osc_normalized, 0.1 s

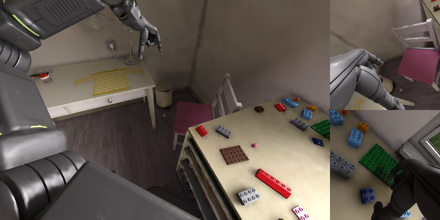R 595 -526 875, 1 -1 -100, 64 -77 1, 33, tips 13 8 92, 13 71 92, 5 37 62, -8 34 55, -18 33 50. L 510 249 1121, 0 0 -100, -92 39 0, 61, tips 13 11 103, 13 -89 104, 5 -36 63, -8 -34 56, -18 -33 50. Base. Head 23 48. Camera 126 30 1289, 61 26 -75, 39 -92 0

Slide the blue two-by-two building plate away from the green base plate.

[0.004, 0.003, -0.050, 0.000, 0.000, 0.000, 0.18, 0.000, 0.000, 0.000, 0.000, 0.000, 0.000, 0.000, 0.000, 0.000, 0.000, 0.000, 0.000, 0.000, 0.000, 0.000, 0.000, 0.000, 0.000, 0.000, 0.000, 0.000, -0.51, 0.000, 0.000, 0.000, 0.000, 0.000, 0.000, 0.000, 0.000, 0.000, 0.000, 0.000, 0.000, 0.000, 0.000, 0.000, 0.000, 0.000, 0.000, 0.000, 0.000]
